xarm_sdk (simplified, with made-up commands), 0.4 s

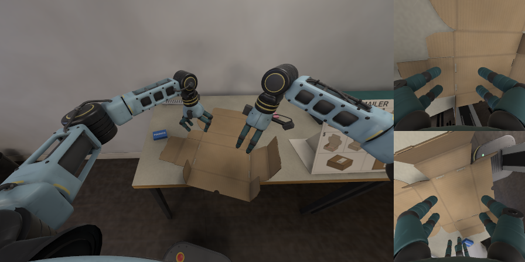R 494 -74 169, -7 9 -99, -94 32 9, 77, tips 19 -47 131, 19 47 131, -19 47 131, -19 -47 131. L 566 127 105, 0 -22 -97, -1 -97 22, 59, tips 19 38 120, 19 -38 120, -19 -38 120, -19 38 120. Base. Camera 132 21 552, 67 18 -72, 25 -97 0
right.set_servo_cartesian([494.0, -74.0, 168.6, 174.6, 3.7, -109.0])
right.set_gripper_position(588)
right.move_thumb(18.5, -46.7, 131.2)
right.move_index(18.6, 46.8, 131.0)
right.move_middle(-18.6, 46.9, 131.1)
right.move_ring(-18.6, -47.3, 130.6)
left.set_servo_cartesian([565.5, 127.3, 105.1, 167.0, 0.1, -0.8])
left.set_gripper_position(451)
left.move_thumb(18.6, 37.8, 120.0)
left.move_index(18.6, -37.7, 120.0)
left.move_middle(-18.6, -38.0, 120.1)
left.move_ring(-18.6, 38.3, 120.1)
base.move(0.0, 0.0, 0.0)

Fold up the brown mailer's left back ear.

right.set_servo_cartesian([492.0, -42.8, 104.1, 179.7, -0.1, -90.8])
right.set_gripper_position(587)
right.move_thumb(18.6, -46.6, 131.3)
right.move_middle(-18.6, 47.4, 130.9)
right.move_ring(-18.6, -47.2, 130.8)
left.set_servo_cartesian([604.5, 167.0, 65.6, 159.4, -0.4, -0.4])
left.set_gripper_position(449)
left.move_thumb(18.6, 37.6, 120.0)
left.move_index(18.6, -37.9, 120.1)
left.move_middle(-18.6, -37.8, 119.7)
left.move_ring(-18.6, 38.5, 120.5)
base.move(0.1, -0.1, 0.0)
